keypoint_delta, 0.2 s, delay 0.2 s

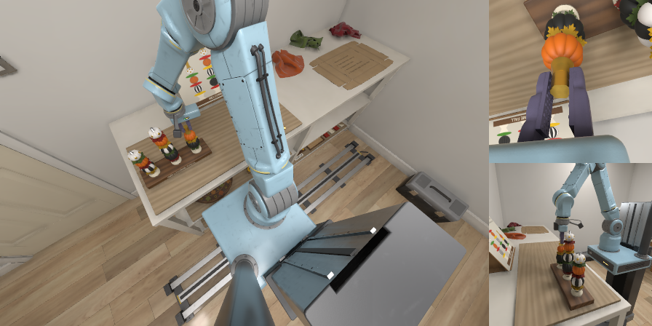R -239 510 418, 0 100 0, -90 0 -44, 17. Camera 702, 0 89 46, 100 0 0

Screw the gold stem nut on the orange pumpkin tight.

R500501505497500480504500518
